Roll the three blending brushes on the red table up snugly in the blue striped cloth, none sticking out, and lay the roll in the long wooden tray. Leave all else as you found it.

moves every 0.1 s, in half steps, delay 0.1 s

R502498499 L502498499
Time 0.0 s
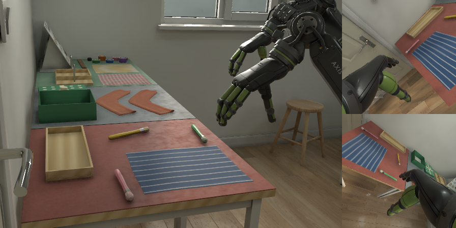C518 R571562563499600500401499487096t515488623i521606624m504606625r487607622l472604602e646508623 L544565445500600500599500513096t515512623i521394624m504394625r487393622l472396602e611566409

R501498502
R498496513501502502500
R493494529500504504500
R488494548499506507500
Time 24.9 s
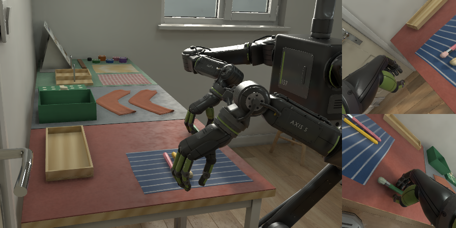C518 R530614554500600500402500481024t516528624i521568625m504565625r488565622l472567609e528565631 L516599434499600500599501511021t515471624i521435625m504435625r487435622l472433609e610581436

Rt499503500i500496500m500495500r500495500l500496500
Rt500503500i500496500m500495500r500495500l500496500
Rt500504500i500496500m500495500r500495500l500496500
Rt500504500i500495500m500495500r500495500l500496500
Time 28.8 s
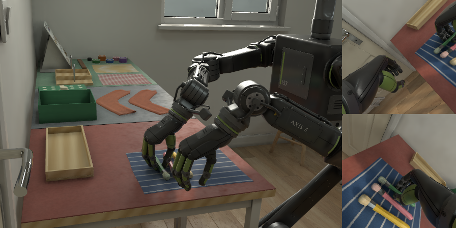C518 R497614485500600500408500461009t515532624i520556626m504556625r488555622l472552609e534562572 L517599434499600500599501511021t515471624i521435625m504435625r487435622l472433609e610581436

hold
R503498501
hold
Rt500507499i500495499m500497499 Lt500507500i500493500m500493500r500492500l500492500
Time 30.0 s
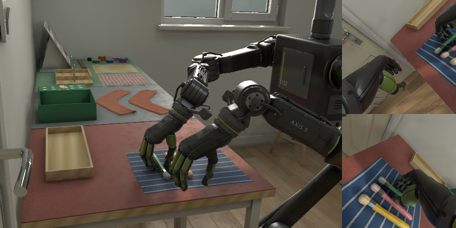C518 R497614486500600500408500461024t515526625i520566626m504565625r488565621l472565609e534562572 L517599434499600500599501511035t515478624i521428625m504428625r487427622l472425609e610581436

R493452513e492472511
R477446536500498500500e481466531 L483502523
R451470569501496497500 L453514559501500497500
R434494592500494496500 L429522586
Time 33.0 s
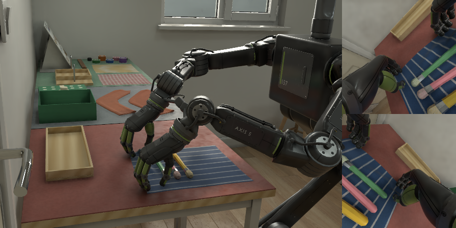C518 R481614508501600501411501454023t515529625i521568625m504565625r488565622l472567609e526562593 L494615461501600500599499512022t515472624i521434625m504435625r487435622l472432610e590588452

R510508506t500505499i500496500m500495500r500495500l500495500 L510506501t500496500i500504500m500504500r500505500l500506500
R510508506t500505500i500496500m500495500r500495500l500495500 L510506501i500504500m500504500r500505500l500506500
R510508506t500504500i500496500m500495500r500495500l500495500 L511506503t500496500i500504500m500504500r500505500l500506500
R510508506t500504500i500496500m500495500r500495500l500495500 L511506503t500496500i500504500m500504500r500505500l501506500
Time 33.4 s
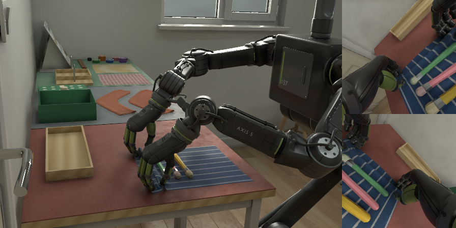C518 R483614508501600501411501454011t515535624i521563625m504560625r488559622l472561609e526562594 L496615462501600500599499512013t515467624i521439625m504440625r487441622l472439610e591589452

R508508507t500504500i500496500m500495500r500495500l500495500 L510506501t500496500i500504500m500504500r500505500l501506500
Rt500504500i500496500m500495500r500495500l500495500 Lt500496500i500504500m500504500r500505500l500506500
Rt500504500i500496500m500495500r500495500l500495500 L505506502t500496500i500504500m500504500r500506500l500506500
Rt501505500i500497500m500495500r500495500l500495500 Lt500496500i500504500m500504500r500506500l500505499
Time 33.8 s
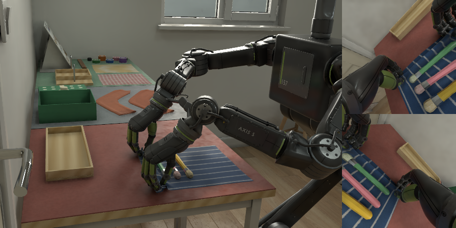C518 R484614509501600501411501454001t514540624i521558625m504554625r488553622l472555609e526562594 L497615462501600501599499512003t515462624i521444625m504445625r487447622l472447610e591589451

Rt501505500i500497501m500495500r500495500l501495500 Lt500496500i500504500m500504500r500505500
Rt501506500i500496501m500499500 Lt500496500i500504500m500504500
Rt501502499i500495500 Lt500495500i500505500m500504500
Ri500493499m500500499 Lt500494499i500505499m500505500
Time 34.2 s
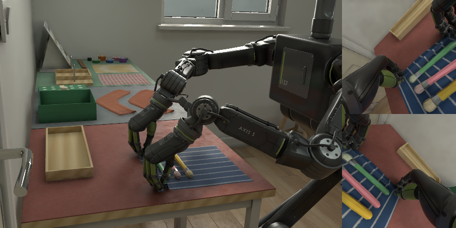C518 R484613509501600501411501454000t515541626i521554626m504552626r487547622l473549609e526562594 L497615462501600501599499512000t515460625i521447626m504449625r487453622l472451609e591589451

Rt501508498i500496499m500498499 Li499503499m500501500
Rt501515497i499494498m500496499 Lt501488496i499507497m501503498
Rt502521494i499492497m500495498 Lt501483494i499510497m501504498
Rt502522493i499490496m500494497 Lt501482493
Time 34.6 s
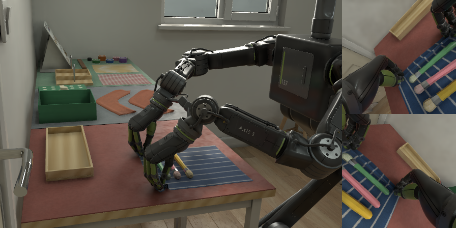C518 R484613509501600501411501454000t514541626i521553626m504552626r488547622l473549609e526562594 L497615462501600500599499512000t515459625i521447626m504450625r487453622l472451609e591589451

Li499510496
Li498510496
Lm500503498
hold
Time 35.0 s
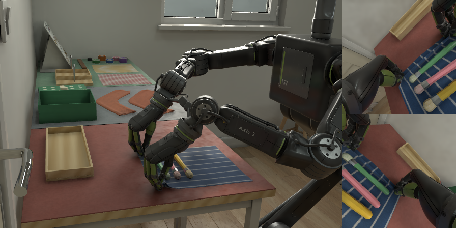C518 R484613509501600501411501454000t515543626i522554627m503552626r488547622l473549609e526562594 L497615462501600501599499512000t514453623i521448626m504452625r487453622l472451609e591589451

hold
hold
hold
hold
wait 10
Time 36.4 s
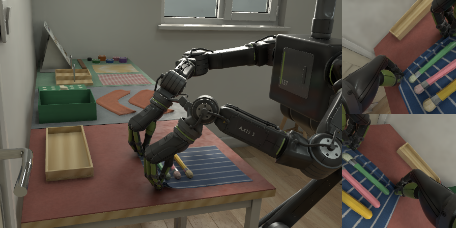C518 R484613509501600501411501454000t515543626i522554627m503552626r488547622l473549609e526562594 L497615462501600501599499512000t514453623i521448626m504452625r487453622l472451609e591589451

hold
hold
hold
hold
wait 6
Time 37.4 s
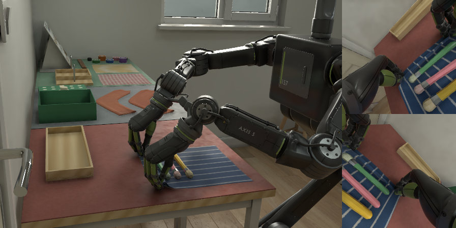C518 R484613509501600501411501454000t515543626i522554627m503552626r488547622l473549609e526562594 L497615462501600501599499512000t514453623i521448626m504452625r487453622l472451609e591589451

hold
hold
hold
hold
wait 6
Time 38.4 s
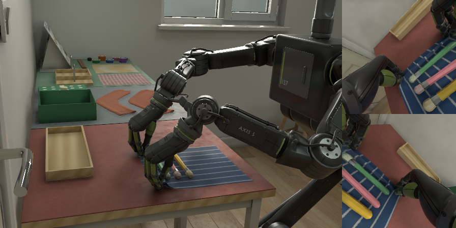C518 R484613509501600501411501454000t515543626i522554627m503552626r488547622l473549609e526562594 L497615462501600501599499512000t514453623i521448626m504452625r487453622l472451609e591589451

hold
hold
hold
hold
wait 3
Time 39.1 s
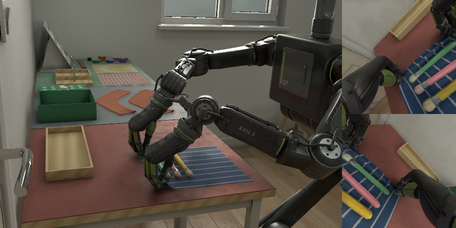C518 R484613509501600501411501454000t515543626i522554627m503552626r488547622l473549609e526562594 L497615462501600501599499512000t514453623i521448626m504452625r487453622l472451609e591589451

hold
hold
hold
hold
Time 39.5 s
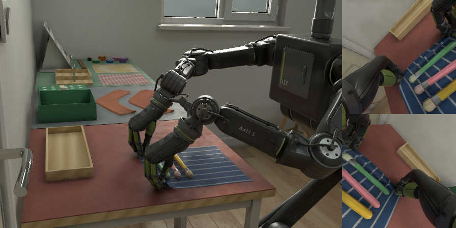C518 R484613509501600501411501454000t515543626i522554627m503552626r488547622l473549609e526562594 L497615462501600501599499512000t514453623i521448626m504452625r487453622l472451609e591589451

hold
hold
hold
hold
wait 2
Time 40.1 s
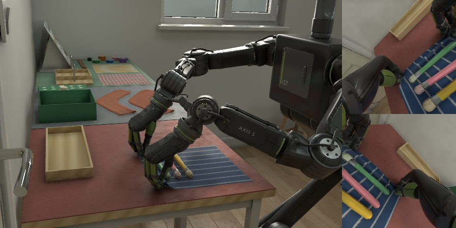C518 R484613509501600501411501454000t515543626i522554627m503552626r488547622l473549609e526562594 L497615462501600501599499512000t514453623i521448626m504452625r487453622l472451609e591589451

hold
hold
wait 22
L503494501
L504480503t502495498i499504498m500498499r500496500l499496501
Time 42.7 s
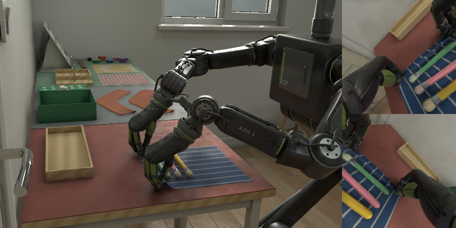C518 R484613509501600501411501454000t515543626i522554627m503552626r488547622l473549609e526562594 L497615462501600501599499512000t514453623i521448626m504452625r487453622l472451609e591589451

L510470501498498501500t501509501i500492501m500493499r499486501l499491501
L516470500497498504500t501520502i500487500m500482501r500483501l499484501
L513484499499500503500t500521502i500487499m500483502r500484500l501483500
L507494501m500488501l501489499
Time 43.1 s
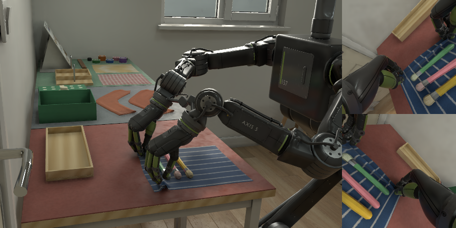C518 R484613509501600501411501454000t515543626i522554627m503552626r488547622l473549609e526562594 L499610462500600499599500513011t515465624i521438626m504440625r487438623l471439610e592588450

Lt500506500l501494499
Li500499500
hold
hold
hold
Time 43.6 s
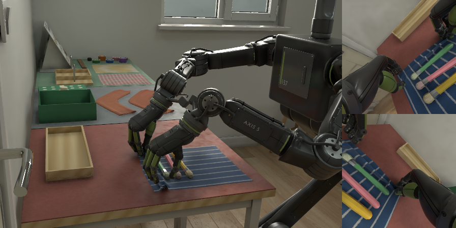C518 R484613509501600501411501454000t515543626i522554627m503552626r488547622l473549609e526562594 L500610462500600500599500512027t515474625i521432626m504432625r487432622l472430609e593588449

hold
hold
hold
hold
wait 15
